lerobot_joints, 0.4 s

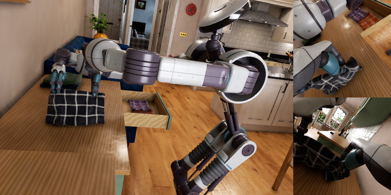R joints 88 23 -34 52 105 -85 -74, 896 -118 984, 1 48 -88, 1 88 48, 0, tips 24 53 153, 29 72 153, 4 61 154. L joints 121 18 -97 87 102 -67 -22, 701 -117 984, -2 31 -95, 0 95 31, 0, tips 21 -41 152, 30 -58 154, 10 -59 153. Torso joints 442. Base. Camera 659 1044 1436, -20 -91 -35, -98 16 15
{"right_j1.pos": 87.9, "right_j2.pos": 22.7, "right_j3.pos": -33.6, "right_j4.pos": 52.3, "right_j5.pos": 104.7, "right_j6.pos": -85.5, "right_j7.pos": -74.1, "right_grip.pos": 0, "right_thumb_x.pos": 23.9, "right_thumb_y.pos": 52.9, "right_thumb_z.pos": 152.8, "right_index_x.pos": 29.4, "right_index_y.pos": 72.5, "right_index_z.pos": 153.2, "right_middle_x.pos": 4.4, "right_middle_y.pos": 61.1, "right_middle_z.pos": 153.9, "left_j1.pos": 120.8, "left_j2.pos": 17.8, "left_j3.pos": -97.0, "left_j4.pos": 87.5, "left_j5.pos": 102.0, "left_j6.pos": -66.9, "left_j7.pos": -22.2, "left_grip.pos": 0, "left_thumb_x.pos": 21.1, "left_thumb_y.pos": -40.8, "left_thumb_z.pos": 152.4, "left_index_x.pos": 30.0, "left_index_y.pos": -58.5, "left_index_z.pos": 153.6, "left_middle_x.pos": 10.2, "left_middle_y.pos": -58.5, "left_middle_z.pos": 153.3, "t1.pos": 442.1, "forward.pos": 0.0, "left.pos": 0.0, "turn_left.pos": 0.0}

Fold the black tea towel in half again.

{"right_j1.pos": 88.5, "right_j2.pos": 24.6, "right_j3.pos": -34.3, "right_j4.pos": 49.9, "right_j5.pos": 106.6, "right_j6.pos": -87.1, "right_j7.pos": -76.7, "right_grip.pos": 0, "right_thumb_x.pos": 26.0, "right_thumb_y.pos": 87.7, "right_thumb_z.pos": 135.0, "right_index_x.pos": 29.4, "right_index_y.pos": 52.4, "right_index_z.pos": 144.8, "right_middle_x.pos": 7.4, "right_middle_y.pos": 50.5, "right_middle_z.pos": 147.9, "left_j1.pos": 120.0, "left_j2.pos": 14.0, "left_j3.pos": -96.8, "left_j4.pos": 84.6, "left_j5.pos": 101.3, "left_j6.pos": -66.5, "left_j7.pos": -21.2, "left_grip.pos": 0, "left_thumb_x.pos": 25.3, "left_thumb_y.pos": -76.4, "left_thumb_z.pos": 137.4, "left_index_x.pos": 28.2, "left_index_y.pos": -36.9, "left_index_z.pos": 142.8, "left_middle_x.pos": 7.2, "left_middle_y.pos": -49.4, "left_middle_z.pos": 147.6, "t1.pos": 442.3, "forward.pos": 0.0, "left.pos": -0.1, "turn_left.pos": 0.0}
